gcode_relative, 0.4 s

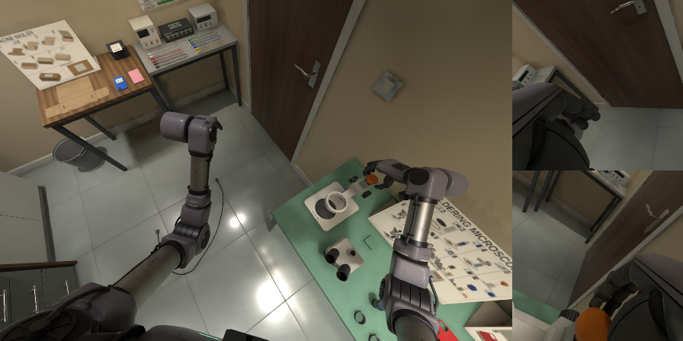R 571 -374 274, -1 -1 -100, 81 58 -2, 45, tips 15 17 124, 23 77 125, 5 77 125, -14 78 122, -35 78 109. L 565 262 351, 0 0 -100, -100 0 0, 96, tips 15 12 123, 26 -105 124, 5 -106 125, -16 -106 122, -40 -102 103. Base. Head 13 65. Camera 218 13 922, 40 9 -91, 23 -97 0

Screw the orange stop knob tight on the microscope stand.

T1 G91 G1 X-0.1 Y-0.1 Z1.2 A0.0 B-0.2 C28.9 S45.2
